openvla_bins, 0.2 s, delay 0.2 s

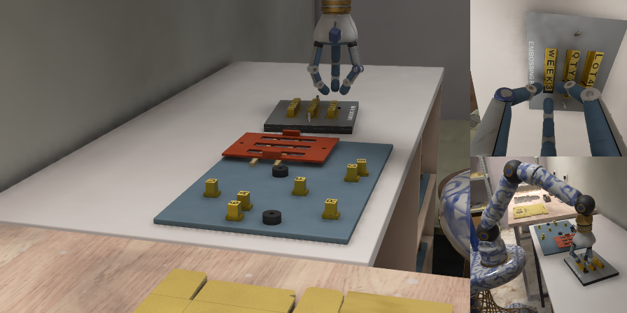R 203 -142 1502, 2 96 27, -78 -15 61, 23, tips 0 -20 146, 18 10 146, -16 9 145. Base. Camera 395, -3 -95 -31

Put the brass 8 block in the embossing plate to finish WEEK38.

128 135 103 128 74 110 46 128 128 128 128 128 128 127 128 128 128 128 128
